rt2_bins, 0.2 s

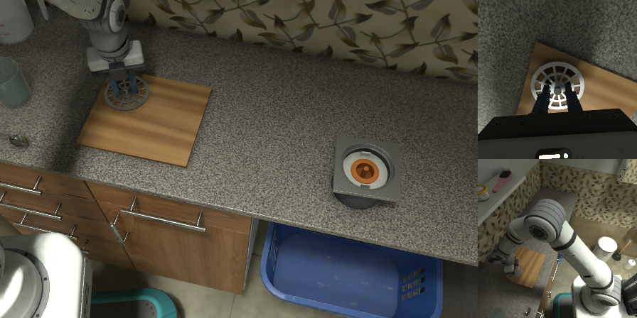R 530 -182 28, -1 0 -100, 14 -99 0, 28. Camera -154 -359 861, 50 -7 -87, -9 -100 2

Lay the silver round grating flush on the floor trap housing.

0 128 128 128 128 127 128 191
